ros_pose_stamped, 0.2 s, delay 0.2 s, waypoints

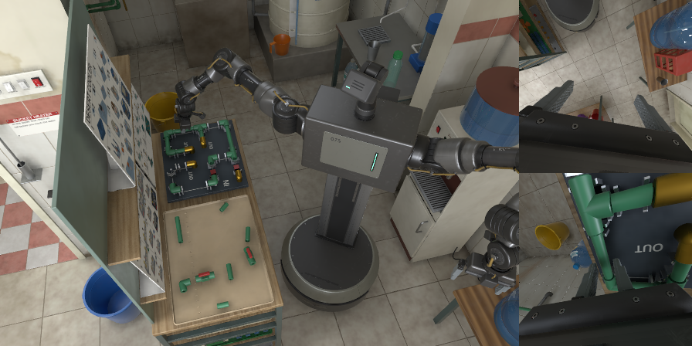R -49 -838 77, -10 -32 -94, 79 55 -27, 29. L 419 446 399, 0 0 -100, 0 100 0, 110. Camera 1038 70 1549, -53 -25 -81, -38 92 -3
right_pose: {position: {x: -0.0488, y: -0.8385, z: 0.0767}, orientation: {x: 0.441, y: 0.881, z: -0.168, w: 0.029}}
right_gripper: {position: 0.0286}
left_pose: {position: {x: 0.4190, y: 0.4455, z: 0.3990}, orientation: {x: 0.000, y: -1.000, z: 0.000, w: 0.000}}
left_gripper: {position: 0.1100}

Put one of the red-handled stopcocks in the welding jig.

right_pose: {position: {x: 0.0028, y: -0.8064, z: 0.1067}, orientation: {x: 0.393, y: 0.905, z: -0.158, w: 0.044}}
right_gripper: {position: 0.0586}
left_pose: {position: {x: 0.4190, y: 0.4460, z: 0.3987}, orientation: {x: 0.001, y: -1.000, z: 0.000, w: 0.000}}
